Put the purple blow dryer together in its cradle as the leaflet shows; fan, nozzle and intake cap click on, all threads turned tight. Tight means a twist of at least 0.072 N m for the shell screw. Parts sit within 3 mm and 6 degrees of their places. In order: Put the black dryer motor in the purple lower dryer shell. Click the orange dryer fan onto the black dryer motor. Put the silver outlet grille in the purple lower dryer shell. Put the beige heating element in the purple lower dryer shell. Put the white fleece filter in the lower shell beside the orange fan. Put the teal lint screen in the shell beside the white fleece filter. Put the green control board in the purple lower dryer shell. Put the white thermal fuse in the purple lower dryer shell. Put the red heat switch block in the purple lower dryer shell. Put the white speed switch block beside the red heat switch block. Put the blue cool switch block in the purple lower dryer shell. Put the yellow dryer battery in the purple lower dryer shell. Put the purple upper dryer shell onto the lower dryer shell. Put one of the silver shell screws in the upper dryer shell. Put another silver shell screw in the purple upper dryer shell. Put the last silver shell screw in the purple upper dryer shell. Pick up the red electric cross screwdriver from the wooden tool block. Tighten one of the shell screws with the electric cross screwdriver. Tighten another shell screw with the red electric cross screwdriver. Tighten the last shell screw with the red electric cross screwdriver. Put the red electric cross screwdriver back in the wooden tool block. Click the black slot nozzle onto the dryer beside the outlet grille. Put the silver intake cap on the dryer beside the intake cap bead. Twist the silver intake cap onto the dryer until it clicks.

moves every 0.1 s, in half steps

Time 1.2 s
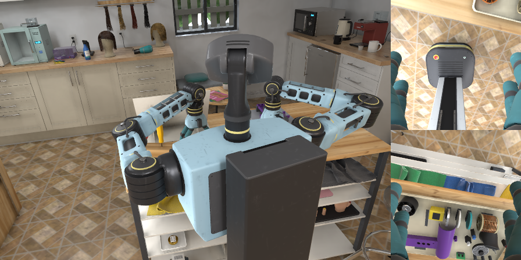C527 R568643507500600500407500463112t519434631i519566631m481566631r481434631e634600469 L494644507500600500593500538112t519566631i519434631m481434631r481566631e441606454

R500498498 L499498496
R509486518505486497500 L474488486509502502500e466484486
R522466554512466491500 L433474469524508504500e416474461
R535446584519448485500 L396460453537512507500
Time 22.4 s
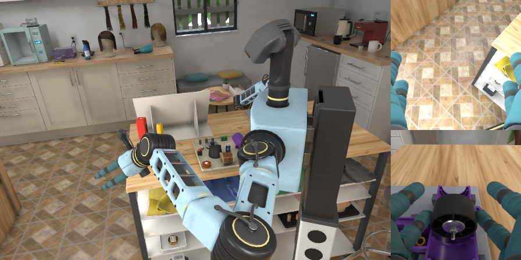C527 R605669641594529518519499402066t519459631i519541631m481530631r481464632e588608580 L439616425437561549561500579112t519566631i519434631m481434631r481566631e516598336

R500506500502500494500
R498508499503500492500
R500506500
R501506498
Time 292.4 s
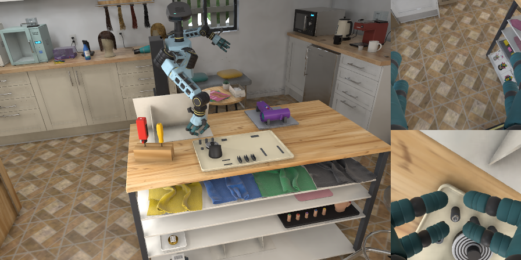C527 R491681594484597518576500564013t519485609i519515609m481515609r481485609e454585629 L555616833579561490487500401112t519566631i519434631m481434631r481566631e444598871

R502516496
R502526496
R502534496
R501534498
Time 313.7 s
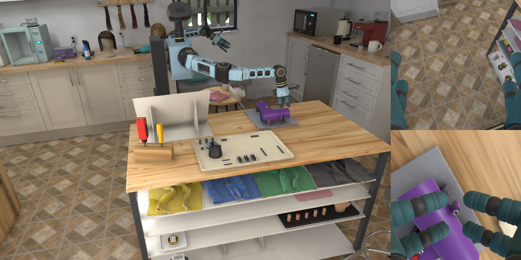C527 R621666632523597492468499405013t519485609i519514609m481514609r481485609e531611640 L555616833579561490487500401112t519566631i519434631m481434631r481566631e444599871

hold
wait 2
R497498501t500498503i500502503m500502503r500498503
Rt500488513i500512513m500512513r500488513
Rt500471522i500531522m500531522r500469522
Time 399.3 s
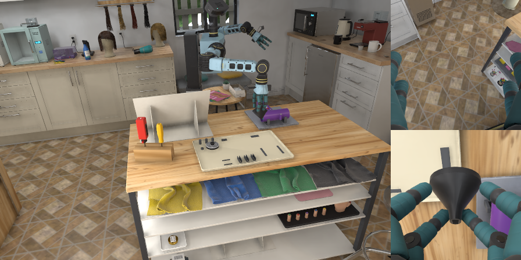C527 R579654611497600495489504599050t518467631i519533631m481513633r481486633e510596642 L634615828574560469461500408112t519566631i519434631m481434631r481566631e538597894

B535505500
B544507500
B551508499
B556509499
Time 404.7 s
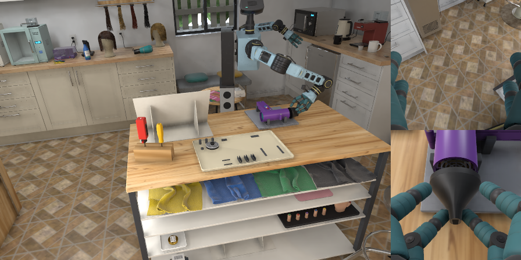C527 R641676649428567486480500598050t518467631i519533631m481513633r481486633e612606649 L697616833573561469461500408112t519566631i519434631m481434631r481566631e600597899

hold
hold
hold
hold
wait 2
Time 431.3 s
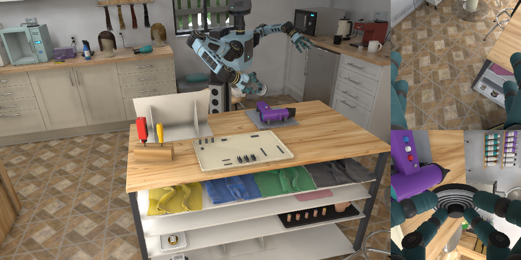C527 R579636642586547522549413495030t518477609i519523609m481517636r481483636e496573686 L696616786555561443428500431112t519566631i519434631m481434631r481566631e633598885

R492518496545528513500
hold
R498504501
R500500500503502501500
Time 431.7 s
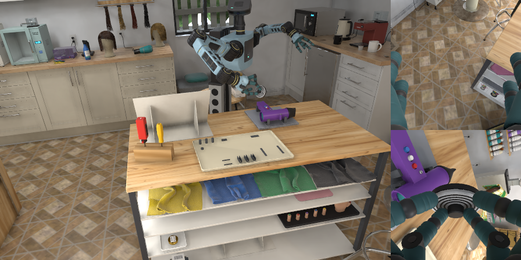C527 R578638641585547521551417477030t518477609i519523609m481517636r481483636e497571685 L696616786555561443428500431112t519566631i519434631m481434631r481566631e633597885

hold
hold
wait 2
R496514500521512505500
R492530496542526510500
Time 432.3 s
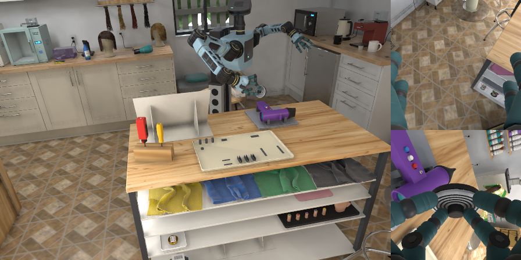C527 R578638641585547521552418475030t518477609i519523609m481517636r481483636e498571684 L696616786555561443428500431112t519566631i519434631m481434631r481566631e633597885

R489546493559536516500
R488556492565540518500
R488564492565540518500
R488570492565542518500
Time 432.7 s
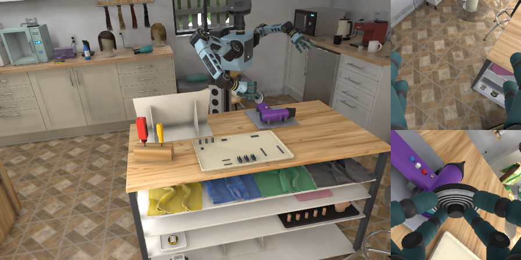C527 R577647639585548520549438439030t518477609i519523609m481517636r481483636e501571680 L696616786555561443428500431112t519566631i519434631m481434631r481566631e633597885

R486572492565542518500
R486574492566542518500
R486576492566542518500
R489576493564540517500
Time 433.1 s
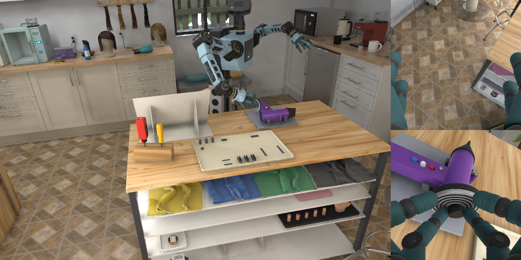C527 R575659638585549518536470412030t518477609i519523609m481517636r481483636e505574673 L696616786555561443428500431112t519566631i519434631m481434631r481566631e633597885

R489576493555536516500
R492576496543528512500
R502570499527518509500
R512558504
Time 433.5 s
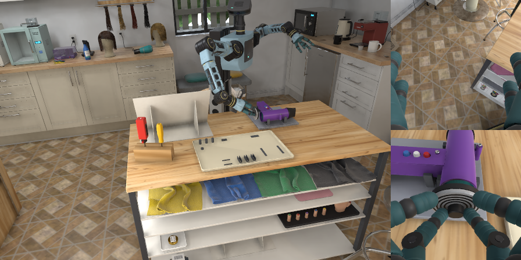C527 R574671637585550517521497402030t518477609i519523609m481517636r481483636e509580667 L696616786555561443428500431112t519566631i519434631m481434631r481566631e633597885

R528538507
R538520509
R531506508
Rm500496499r500504499
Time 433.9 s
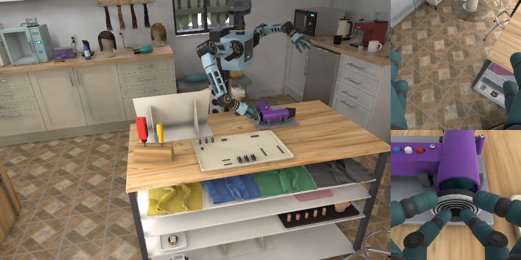C527 R578675638584551517520500402030t518477609i519523609m481513635r481487635e510584664 L696616786555561443428500431112t519566631i519434631m481434631r481566631e633597885

R510502503m500494499r500506499
Rm500493498
Rm501491498
Rm501491497r501509497
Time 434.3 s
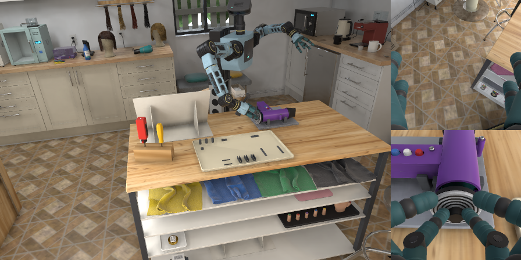C527 R580676638584551517520500402030t518477609i519523609m481515636r481484636e511584664 L696616786555561443428500431112t519566631i519434631m481434631r481566631e633597885

Rm501491497r501510497
R501500502499500498500
R504502500500500496500
R508502499500500494500
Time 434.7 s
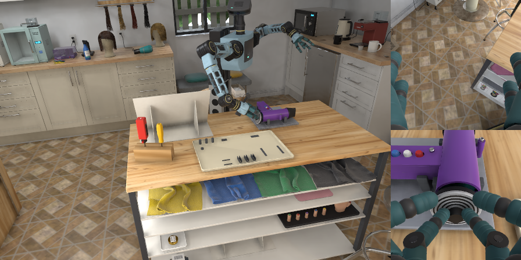C527 R580676638585550517520500402030t518477609i519523609m481515635r481485636e511584664 L696616786555561443428500431112t519566631i519434631m481434631r481566631e633597885

R510502498500500494500
R510502498
R509502501
R509502501
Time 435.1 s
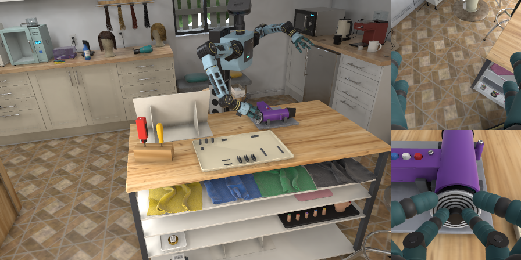C527 R581676638586548517520499402030t518477609i519523609m481515635r481484636e511585664 L696616786555561443428500431112t519566631i519434631m481434631r481566631e633597885

R511502502
R513502501
R514502503e494508502
R516502503
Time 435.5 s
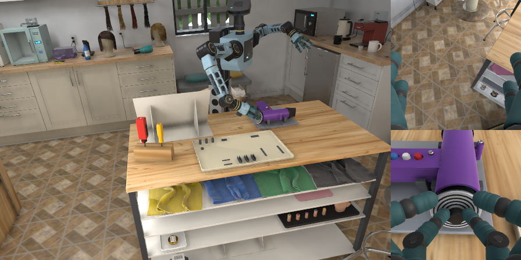C527 R581676638586549517520499402030t518477609i519523609m481515635r481485635e511585664 L696616786555561443428500431112t519566631i519434631m481434631r481566631e633597885

Rr500509498
hold
hold
hold
R510502503
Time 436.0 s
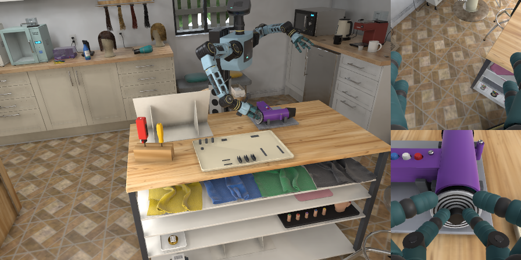C527 R581675638586549517520499402030t518477609i519523609m481515636r481485635e510586664 L695616786555561443428500431112t519566631i519434631m481434631r481566631e633598885

R504502500
R500502500
R496502500
R494502500
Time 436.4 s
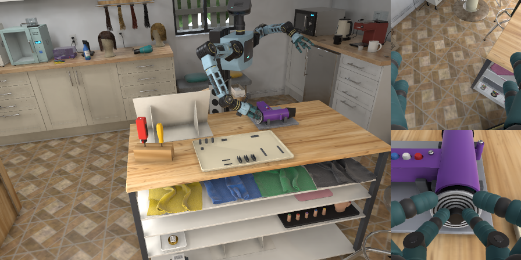C527 R581676638586548517520499402030t518477609i519523609m481515635r481485636e510586664 L696616786555561443428500431112t519566631i519434631m481434631r481566631e633598885

R489502500
R487500499
R484500497
R484500497r500510497
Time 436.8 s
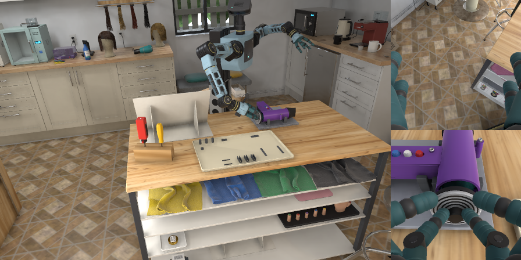C527 R579676637586548517520499402030t518477609i519523609m481515635r481484636e510586664 L696616786555561443428500431112t519566631i519434631m481434631r481566631e633598885

R484500497
hold
hold
hold
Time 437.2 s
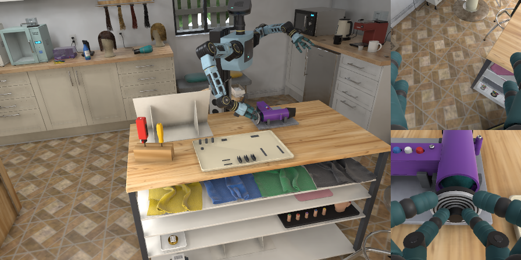C527 R577676637586548517520499402030t518477609i519523609m481515635r481484636e510585664 L696616786555561443428500431112t519566631i519434631m481434631r481566631e633598885

hold
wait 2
R501498502
R501498502499500498500
R503498501500500496500
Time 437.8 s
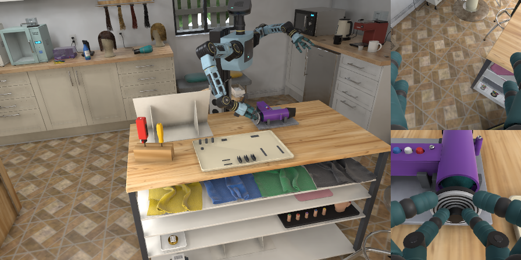C527 R578676637586548517520499402030t518477609i519523609m481515635r481484636e510585664 L696616786555561443428500431112t519566631i519434631m481434631r481566631e633598885

hold
R503498501502500495500
R503498501502500493500
R503500501
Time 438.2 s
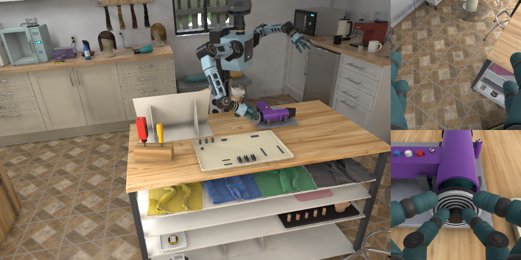C527 R578675637588545517520499402030t519477609i519523609m481515635r481484636e510586664 L696616786555561443428500431112t519566631i519434631m481434631r481566631e633598885

R503500501500500494500
R503500501500500494500
R503498501500500494500
R503498503502500493500
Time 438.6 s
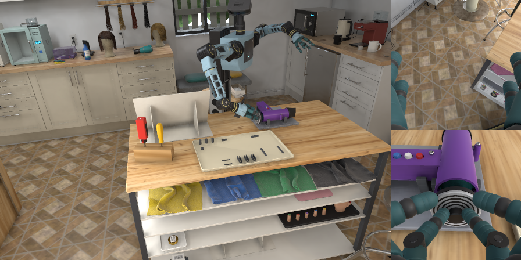C527 R579676637589542517520499402030t518477609i519523609m481515635r481484636e510588663 L696616786555561443428500431112t519566631i519434631m481434631r481566631e633598885

hold
R503498503502500495500
R503498501500500496500
R503498501500500494500
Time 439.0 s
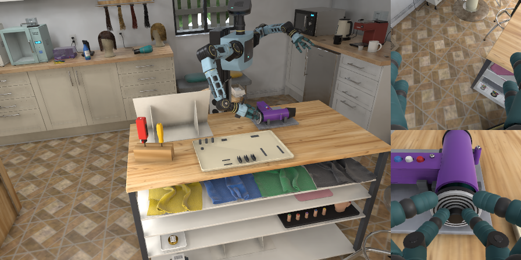C527 R579675637590539518520499402030t518477609i519523609m481515635r481484636e510589663 L696616786555561443428500431112t519566631i519434631m481434631r481566631e633598885

R503498501500500494500
R503500501502500493500
R503500501502500493500
hold
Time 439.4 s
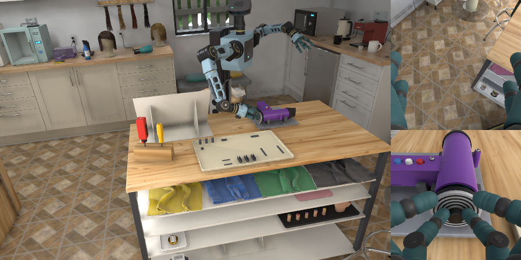C527 R580675637592535518520499402030t518477609i519523609m481515635r481484636e511590662 L696616786555561443428500431112t519566631i519434631m481434631r481566631e633598885

R503498501500500494500
R503498501500500494500
R503498501502500493500
hold
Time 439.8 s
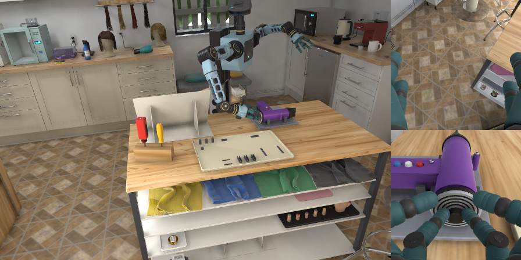C527 R580675637593532518520499402030t518477609i519523609m481515635r481485636e511592662 L696616786555561443428500431112t519566631i519434631m481434631r481566631e633598885

R503498503502500495500
R505498502
R508498504
R508498504499500498500
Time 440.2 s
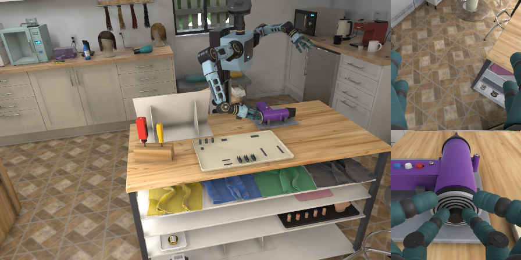C527 R581675637593531518520499402030t518477609i519523609m481515635r481485636e512592661 L696616786555561443428500431112t519566631i519434631m481434631r481566631e633598885

R508498505
R508498505
R512498504
hold
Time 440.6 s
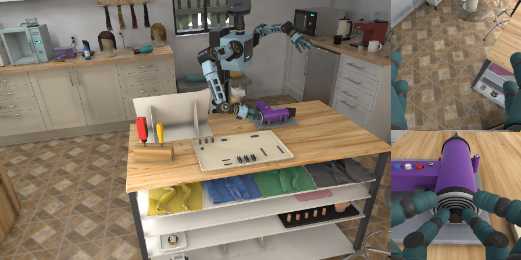C527 R581675637593530518519499402030t518477609i519523609m481514635r481485636e512593661 L696616786555561443428500431112t519566631i519434631m481434631r481566631e633598885

hold
hold
R506498504
R499498503
R494500502
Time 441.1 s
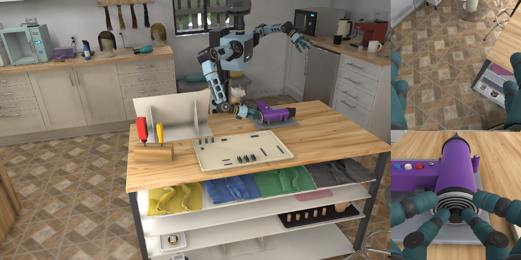C527 R581675637593530518520499402030t518477609i519523609m481514635r481485636e512592662 L696616786555561443428500431112t519566631i519434631m481434631r481566631e633598885

R489500500500500500500
R485500499
R480498499
R480498497
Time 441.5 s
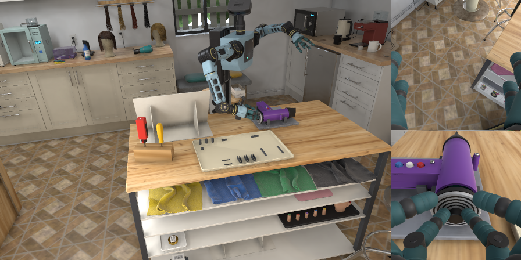C527 R579675637593531518520499402030t518477609i519523609m481514635r481485636e512592662 L696616786555561443428500431112t519566631i519434631m481434631r481566631e633598885

R480498497
hold
hold
hold
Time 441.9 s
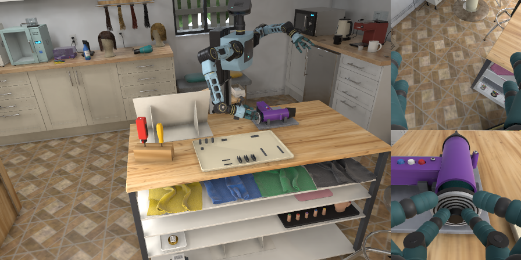C527 R577675636593531518520499402030t518477609i519523609m481514635r481485636e511592662 L696616786555561443428500431112t519566631i519434631m481434631r481566631e633598885

hold
R501500502
R503500503
R508498504499500498500
R508498504501500497500
R508498504500500496500
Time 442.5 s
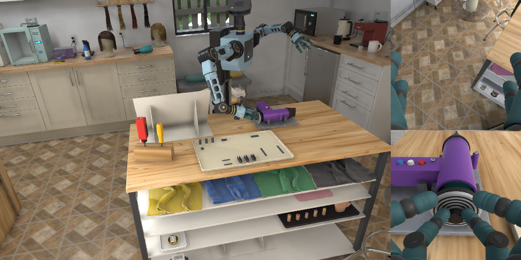C527 R578675637594530518520499402030t519477609i519523609m481514635r481485636e512592662 L696616786555561443428500431112t519566631i519434631m481434631r481566631e633598885

R508498504
R508498504
R508498504501500497500
R508498504
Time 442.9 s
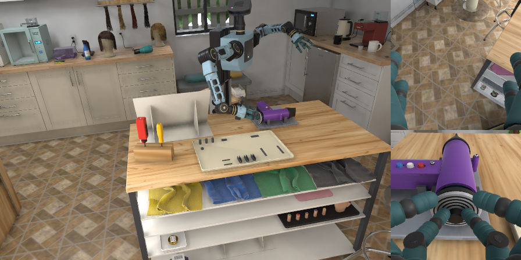C527 R579675637594529518520499402030t518477609i519523609m481514635r481485636e512593661 L696616786555561443428500431112t519566631i519434631m481434631r481566631e633598885

R508498504500502496500
R508498504
R508498504
R508500504
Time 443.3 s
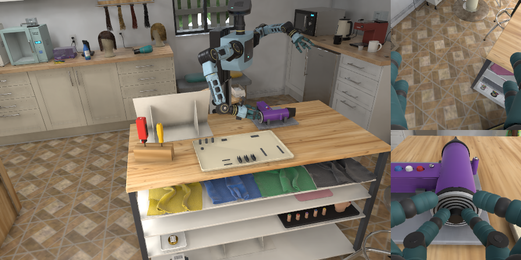C527 R581675637595527518519499402030t518477609i519523609m481514635r481485636e512593661 L696616786555561443428500431112t519566631i519434631m481434631r481566631e633598885

R508500504
R508498504
R510498505
hold
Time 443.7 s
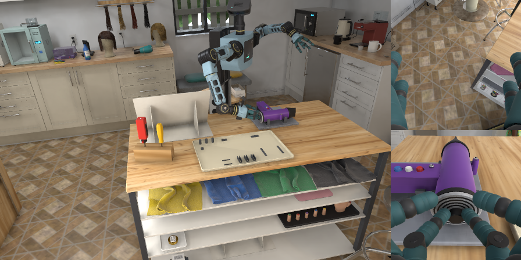C527 R581675637595527518519499402030t518477609i519523609m481514635r481485635e512594661 L696616786555561443428500431112t519566631i519434631m481434631r481566631e633598885

hold
hold
R503498503
R498498501
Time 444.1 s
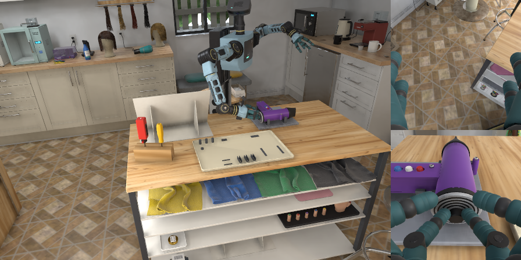C527 R581675637595527518519499402030t518477609i519523609m481514635r481486635e512593661 L696616786555561443428500431112t519566631i519434631m481434631r481566631e633598885

R494498500
R487500500500500500500
R483500500
R480500499
